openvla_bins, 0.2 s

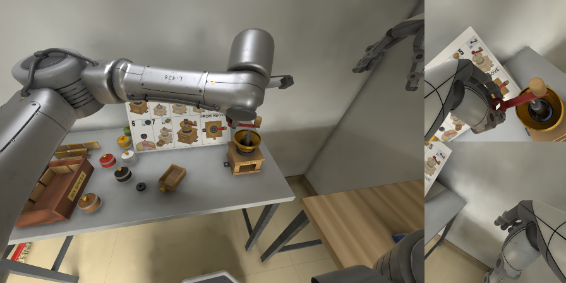R 415 -161 379, 0 74 67, -18 -66 73, 104, tips 9 -10 133, 25 112 135, 7 113 135, -11 113 131. L 66 -64 493, -1 74 67, 13 67 -73, 19, tips 16 -34 133, 26 -69 135, 5 -69 135, -11 -46 60. Base. Camera 491, 0 -74 -68

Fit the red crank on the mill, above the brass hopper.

128 128 128 128 128 128 255 128 128 128 128 128 128 128 128 128 128 128 128 144 125 125 127 107 107 9 128 128 128 128 128 128 128 128 128 128 128 128 128 128 128
